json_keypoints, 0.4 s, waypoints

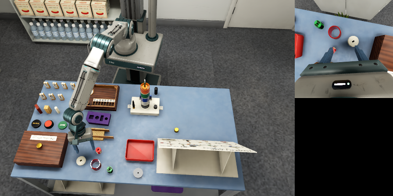R 783 -4 85, 32 17 -93, 44 -90 -1, 70. Base. Camera 1119 402 1234, -52 -12 -84, -23 97 0
{"arm": {"points": [744.0, -23.9, 197.0, 763.1, 36.4, 85.5, 802.6, -44.6, 84.9]}, "base": [0.0, 0.0, 0.000]}

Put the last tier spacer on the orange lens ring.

{"arm": {"points": [791.4, -50.4, 165.6, 806.3, 8.8, 52.9, 848.3, -71.0, 52.5]}}
